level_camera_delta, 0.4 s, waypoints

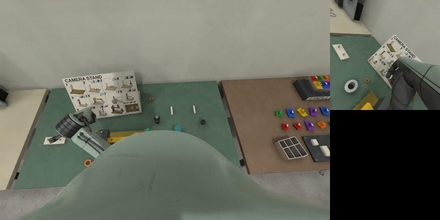R -393 728 309, 4 100 -4, -40 5 91, 72, tips -7 -20 139, 22 89 133, 8 53 89, -13 49 80. Base. Camera 943, 0 87 49, 100 0 0

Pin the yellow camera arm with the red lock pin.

R471567527507535504479t526533510i499499505m500500493r500500495 B500500500
